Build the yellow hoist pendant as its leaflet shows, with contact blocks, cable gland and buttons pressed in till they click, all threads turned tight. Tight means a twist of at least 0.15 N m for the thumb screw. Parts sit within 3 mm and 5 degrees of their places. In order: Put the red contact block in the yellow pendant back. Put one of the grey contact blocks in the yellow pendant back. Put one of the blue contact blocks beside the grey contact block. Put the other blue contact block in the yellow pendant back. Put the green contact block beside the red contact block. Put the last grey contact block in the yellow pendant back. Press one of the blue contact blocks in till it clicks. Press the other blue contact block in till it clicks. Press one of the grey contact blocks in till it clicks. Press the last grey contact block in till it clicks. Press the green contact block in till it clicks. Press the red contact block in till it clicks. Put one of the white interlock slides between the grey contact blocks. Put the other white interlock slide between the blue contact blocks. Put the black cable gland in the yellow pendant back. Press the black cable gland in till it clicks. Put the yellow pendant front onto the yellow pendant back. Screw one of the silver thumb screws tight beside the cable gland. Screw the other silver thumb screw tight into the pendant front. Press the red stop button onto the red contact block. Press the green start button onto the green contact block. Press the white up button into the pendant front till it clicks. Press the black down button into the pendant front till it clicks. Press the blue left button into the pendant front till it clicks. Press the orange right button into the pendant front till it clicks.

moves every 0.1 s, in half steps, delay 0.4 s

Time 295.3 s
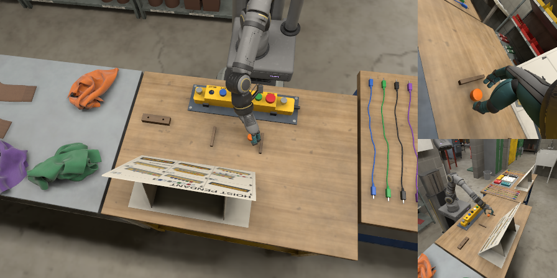C567 R523753356500600501535501406045t513510604i520568605m506568605e532674447

R501508502t500506500i500495500m499495500
R501514502
R501520502i500495500m500495500
R499518503t500505500i500495500m500495500
R498512501499500498500i500495500m500495500
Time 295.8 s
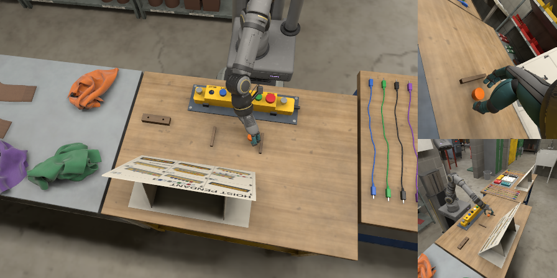C567 R522754356500600500534500406045t513510604i520568605m506568605e532675447

Rt500504500m500495500
Rt500504500i500496500m500495500
Rt500504500i500496500m500495500
Rt499504500i500496500m500495500
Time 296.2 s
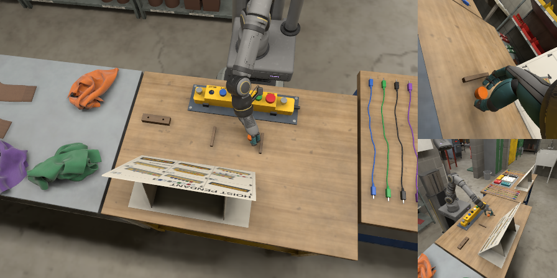C567 R523757356500600500534500406034t513516605i520563605m505562605e532675446

Rt499505500i500496500m500495500
Rt499500500i500495500m500500499
Rt500505499i499499500m500498499
R500500500t501514496i499495498m500494497
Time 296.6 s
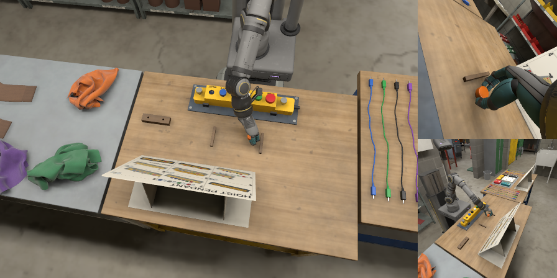C567 R523758356500600500534500406024t513520605i520557605m505556605e532675446

Rt503524492i498492497m499489496
Rt503525491i498489496m499488495
Rm499488495
Ri499488496
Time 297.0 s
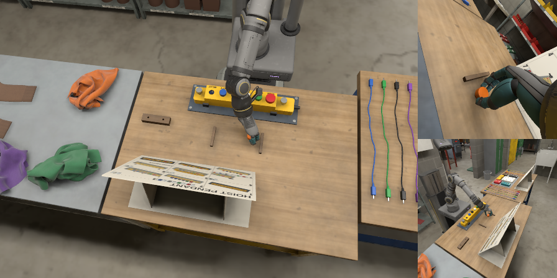C567 R523757356500600500534500406022t512520605i520554606m505555605e532675446

hold
R498482501
R498450501
R490412508
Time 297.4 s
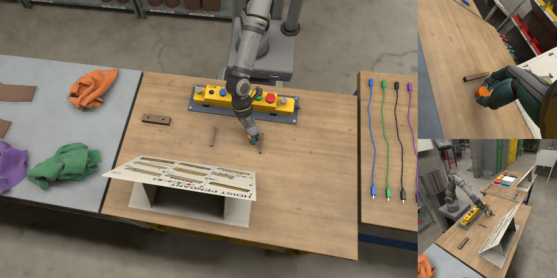C567 R523758356500600500534500406018t513523604i520555605m504554605e532675446

R478380522
R457376546
R433392576502500499500
R411426600
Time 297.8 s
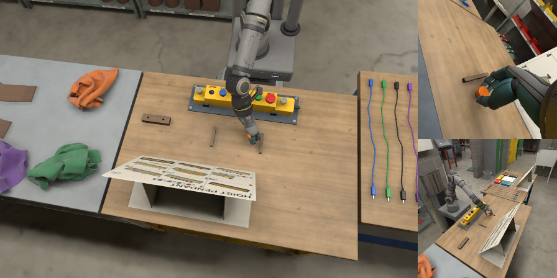C567 R523755356500600500534500406018t513524604i521554605m504554605e532674447

R398458615504500499500
R391484621
R389500622504500501500
R398518615e480504560
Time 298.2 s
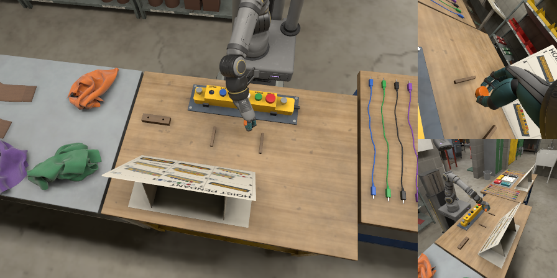C567 R517735363500600500534499406018t513524604i521554605m504554605e529671459

R410538602
R435552575
R462556543
R484546516
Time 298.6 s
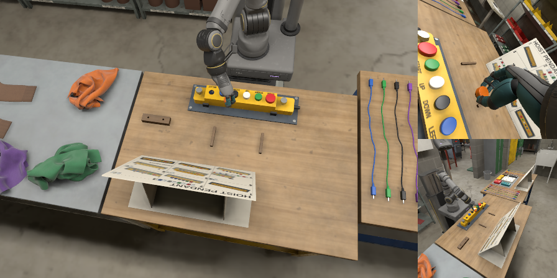C567 R499730383501600500534500406018t513524604i521554605m504554605e525670473

R495528504502500499500
hold
R500504500502500499500
hold
